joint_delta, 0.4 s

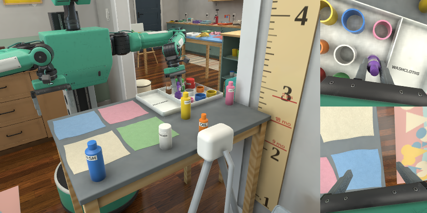R joints 91 54 -80 126 -83 98 -107, 450 -219 131, 0 0 -100, 0 -100 0, 110. L joints 89 87 -92 134 76 -78 54, 435 395 60, 26 2 -97, 9 -100 1, 28. Torso joints 519. Base. Camera 1374 -317 489, -77 49 -41, 55 83 -5

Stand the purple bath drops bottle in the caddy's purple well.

L489499494500487512504489 B500500500
